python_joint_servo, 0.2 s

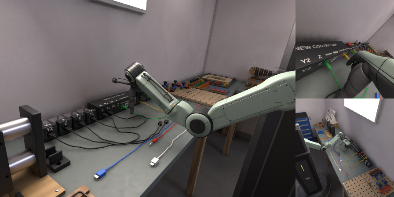R joints 84 44 77 -42 -101 58, 23 -697 59, -9 -6 -99, -91 -39 11, 79, tips 19 -10 148, 20 123 149, 8 52 89, -14 48 80. Torso joints 468. Base. Camera 753 -140 425, -79 -52 -33, -57 81 9
arm.servo_j([1.459, 0.762, 1.338, -0.726, -1.759, 1.014])
arm.gripper.move(0.079)
arm.move_thumb(0.019, -0.010, 0.148)
arm.move_index(0.020, 0.123, 0.149)
arm.move_middle(0.008, 0.052, 0.089)
arm.move_ring(-0.014, 0.048, 0.080)
torso.move(0.468)
base.move(0.000, 0.000, 0.000)

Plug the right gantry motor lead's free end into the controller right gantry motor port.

arm.servo_j([1.456, 0.689, 1.486, -0.719, -1.742, 0.804])
arm.gripper.move(0.065)
arm.move_thumb(0.019, 0.001, 0.149)
arm.move_index(0.020, 0.115, 0.150)
arm.move_middle(0.007, 0.053, 0.089)
arm.move_ring(-0.014, 0.049, 0.080)
